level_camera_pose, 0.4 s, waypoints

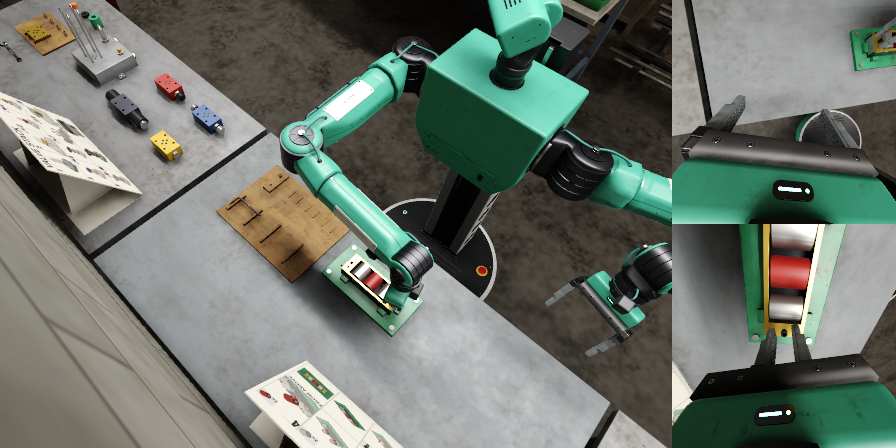R 176 1029 388, 0 100 1, 48 -1 88, 23. L 517 888 278, -45 86 -25, -48 1 88, 110. Base. Camera 1084, 2 86 50, 100 -2 0
R544757347500600501548499588023 L629722319455586475452501588110 B500500500

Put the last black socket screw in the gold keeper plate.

R540748352500600500514500599023
